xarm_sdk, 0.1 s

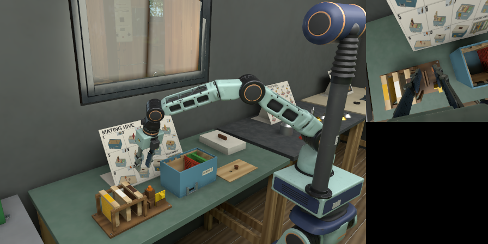R 435 579 180, 34 5 -94, 15 -99 0, 38. Base. Camera -554 1014 760, 79 -51 -34, -53 -85 1
arm.set_servo_cartesian([435.3, 579.3, 180.4, 179.7, -20.3, 8.5])
arm.set_gripper_position(233)
base.move(0.0, 0.0, 0.0)

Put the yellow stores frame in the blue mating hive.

arm.set_servo_cartesian([434.8, 579.7, 180.2, 179.6, -20.3, 8.5])
base.move(-7.8, 21.0, 0.0)
